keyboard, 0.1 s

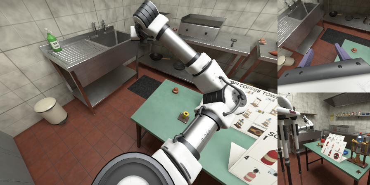R 18 210 584, -2 62 79, 100 -1 3, 72. Base. Head -7 46. Camera 1475, 0 72 70, 100 0 0

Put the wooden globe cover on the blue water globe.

> d12 f15 w3 i1 e1
